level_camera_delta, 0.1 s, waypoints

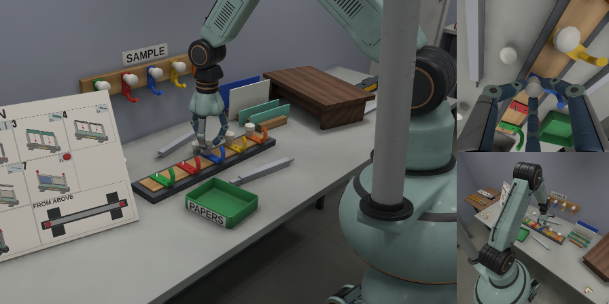R -39 590 1174, 1 100 0, 72 -1 -70, 28, tips 0 -20 148, 21 12 147, -19 11 147. Base. Camera 662, 2 47 88, 100 -4 0

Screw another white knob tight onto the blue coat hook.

R500501500500546500482t500513493i482489491m515490492 B500500500
